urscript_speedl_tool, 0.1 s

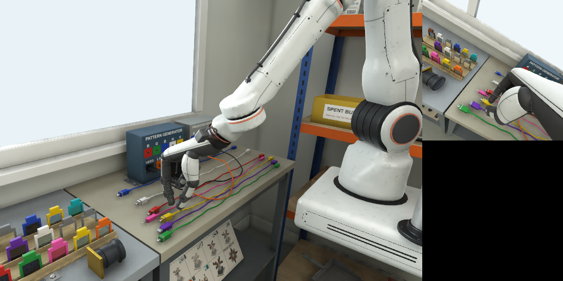R -68 363 630, -10 99 -11, -79 -1 61, 0, tips 21 51 176, 23 81 177, 9 62 105, -14 57 93, -30 56 83. Base. Camera 427, 2 30 95, 100 -6 0

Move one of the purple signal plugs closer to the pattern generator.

speedl(in_tool([0.000, 0.000, 0.000, 0.00, 0.00, 0.00]), a=5)
rq_move(249)
set_thumb([0.000, 0.000, 0.000])
set_index([0.000, 0.000, 0.000])
set_middle([0.000, 0.001, 0.014])
set_ring([0.000, 0.000, 0.000])
set_little([0.000, 0.000, 0.000])
set_base([0.000, 0.000, 0.00])
